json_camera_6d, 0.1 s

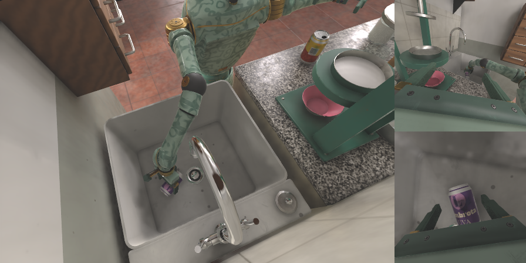R -136 244 850, -6 70 72, -73 -52 44, 94. L 436 -403 574, -63 74 -22, -75 -51 42, 110. Camera 934, -5 -46 -89
{"right": {"position": [-0.136, 0.244, 0.850], "rotation": [-0.682, 0.494, -0.539, -0.728, -0.523, 0.443], "gripper": 0.094}, "left": {"position": [0.436, -0.403, 0.574], "rotation": [-0.199, -0.433, -0.879, -0.749, -0.512, 0.421], "gripper": 0.110}}

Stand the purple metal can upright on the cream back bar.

{"right": {"position": [-0.136, 0.247, 0.855], "rotation": [-0.678, 0.497, -0.542, -0.733, -0.518, 0.441], "gripper": 0.094}, "left": {"position": [0.436, -0.403, 0.574], "rotation": [-0.200, -0.434, -0.879, -0.748, -0.511, 0.423], "gripper": 0.110}}
